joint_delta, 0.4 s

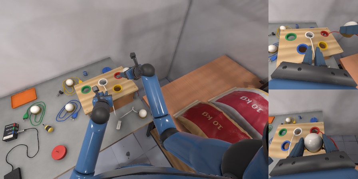R joints -11 19 100 16 -72 161, 662 -40 1125, 65 40 -65, 52 -85 0, 61. L joints -24 -8 123 -23 -62 -155, 535 101 1097, 84 1 -54, 1 -100 0, 14. Torso joints 818. Base. Head -8 55. Camera 102 -10 1733, 57 -8 -82, -14 -99 0

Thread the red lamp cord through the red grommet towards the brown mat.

R486607501515420517490 L500499501500500500500 B500500500 E500500
